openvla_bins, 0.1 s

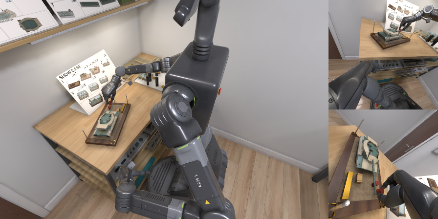R -370 -53 1108, -23 71 66, -56 46 -69, 2, tips 16 35 124, 16 60 125, 6 45 63, -10 43 56, -22 42 51. L -128 282 783, 47 6 88, 86 18 -48, 96, tips 15 12 123, 21 -106 124, 4 -106 125, -13 -107 122, -28 -104 102. Base. Camera 804, 1 -71 -70

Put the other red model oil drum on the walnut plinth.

128 128 128 128 128 128 0 128 128 128 128 128 128 128 128 128 128 128 128 128 128 128 128 128 128 128 128 128 255 128 128 128 128 128 128 128 128 128 128 128 128 128 128 128 128 128 128
